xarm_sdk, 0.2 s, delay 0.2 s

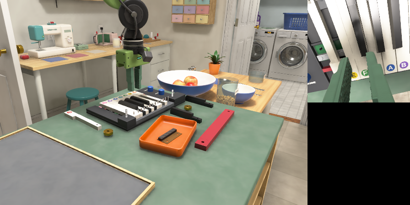R 795 183 902, 0 0 -100, -58 -81 -1, 23. Camera 910 -559 1158, -6 93 -37, 100 7 1
arm.set_servo_cartesian([795.1, 183.3, 901.9, -179.7, 0.0, -35.7])
arm.set_gripper_position(188)

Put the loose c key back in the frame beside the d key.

arm.set_servo_cartesian([712.0, 115.4, 899.6, -180.3, 0.0, -35.6])
arm.set_gripper_position(254)
